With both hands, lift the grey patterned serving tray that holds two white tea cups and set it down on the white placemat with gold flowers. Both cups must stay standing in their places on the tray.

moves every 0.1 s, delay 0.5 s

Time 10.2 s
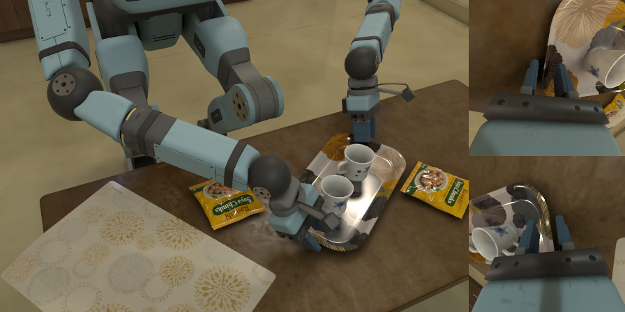C542 R539669378555583491445528421031e424615425 L580670453513590459444472422030e612623564

R500500500
hold
hold
hold
R500499500
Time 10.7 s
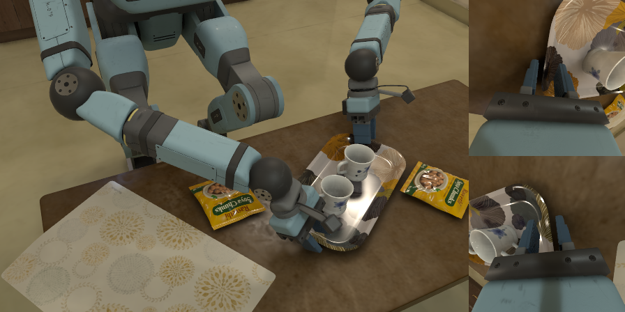C542 R539670378555583491445528421031e425615425 L580671453513590459444472422030e612624564

R500497500 L500498500
R500495500 L500496500
R500491500 L500491500
R500489500 L500488500
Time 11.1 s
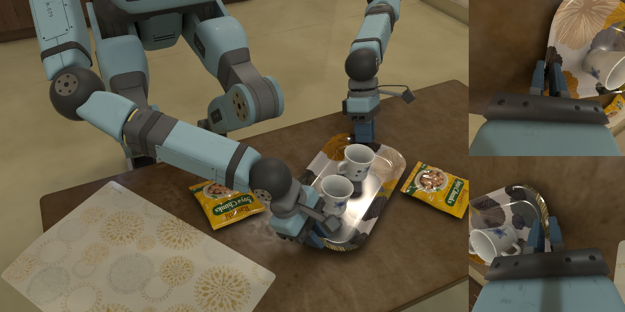C542 R539670378555583491444528422013e425615425 L580671453513590459445472422013e612624564

R500488500 L500489500
R500491500499499501500 L499491500
R500495500
L500498500
hold
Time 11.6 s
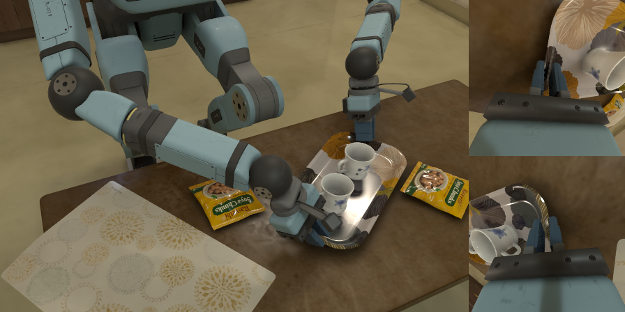C542 R539668378555583491444528422012e424615425 L580669453513590459445472422013e612623564

hold
R497493499e497501500 L499493499e503496497
R493486499499501501500e490500497 L497486497501502499500e504495494
R481482496499503501500e477497491 L492482491501505499500e502497487
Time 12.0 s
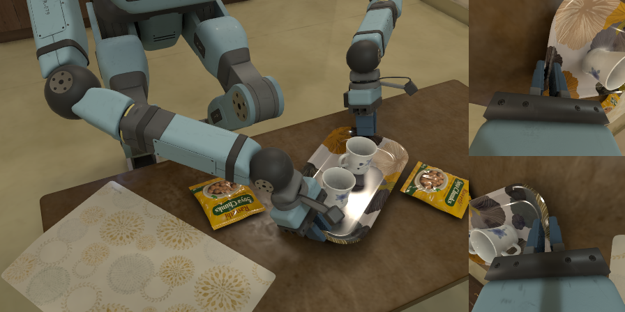C542 R539664378555583491445528422012e423613424 L580665453513590459445472421013e613622564

R469481493499506500500 L486481484500507499500e499501480
R458485492499508500500 L480484477501510499500e495504474
R451490491499510501500 L477490474501511499500e492506470
R449496491500510501500 L475496472500512500500e490507469
R449499492500510500500 L475499471500512500500e489507468
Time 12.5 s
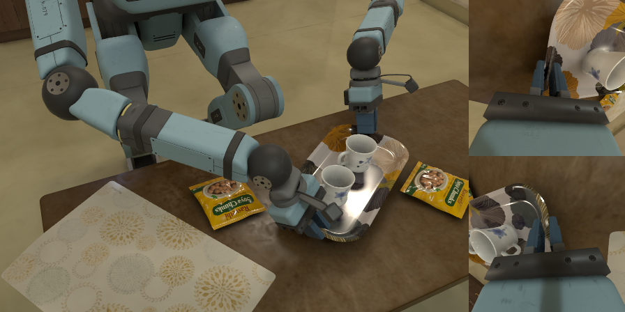C542 R537661378554583490444528422013e421614423 L579662452512590459444472422013e614621563

R449500493499511500500 L474499470500512499500e488506467
R449500493499511501500 L473499469500512499500e486505466
R449500493500511501500 L472499468500512499500e485504465
R449500494500511501500 L471499467500512499500e484503464
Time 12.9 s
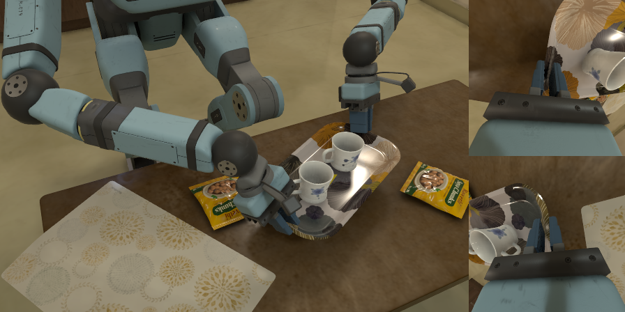C542 R520655375553583483434527430013e402613419 L571656443507590458434473430013e612622552

R448500495500511501500 L470499466500512499500e482501464
R448500494500511501500 L469498465500512500500e480500463
R450500495500512501500 L469498465500512500500e479498463
R451500496500511501500 L469500465500512499500e478497464
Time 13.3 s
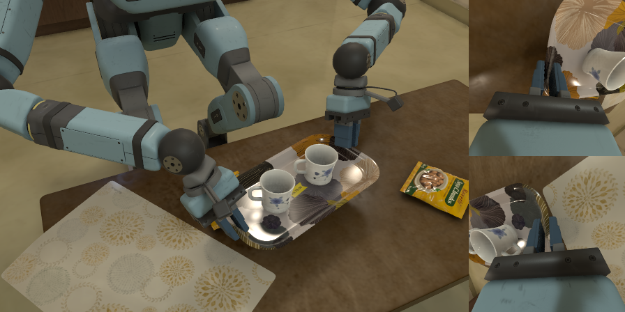C542 R497655372549583473423527443012e381614421 L559656429499590457422472443013e606625537

R453499496499511501500 L468499465500512499500e476495464
R454501497500511501500 L468499466500512499500e474494465
R456500497500511501500 L468499466500511499500e472493466
R457500497500511501500 L468499466499511499500e471492467
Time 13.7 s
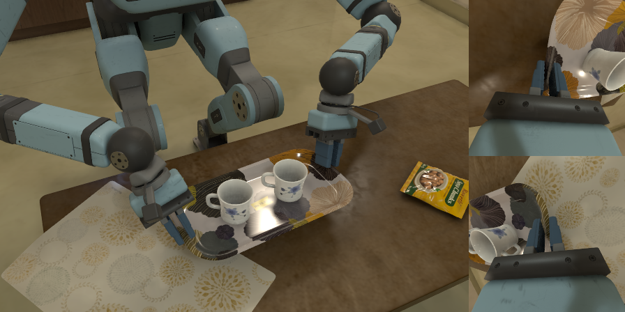C542 R473655369543583465413528458012e362613425 L546656414491590458413472459013e597626521

R458500497500510501500 L467499467499511500500e470490468
R460500497500510501500 L467499467499511500500e468488468
R461500498500510501500 L467499467500511499500
R462501498500510501500 L467500467500511499500
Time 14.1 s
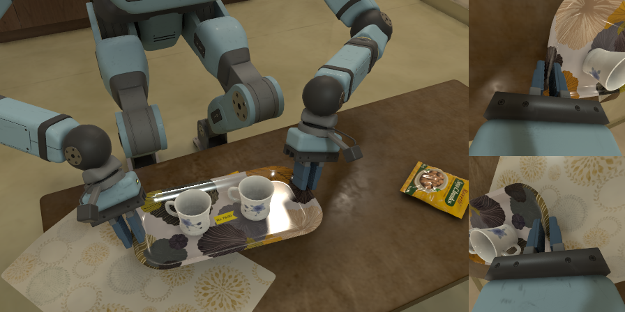C542 R452655368536583458407528475012e346610432 L531656399483591461407473475013e586624505

R464506498500510501500 L468505468499510499500
R467512498500509501500 L469511470499509499500
R471519499500508501500 L472518474500508499500
R477523499500506501500 L477522479500507500500
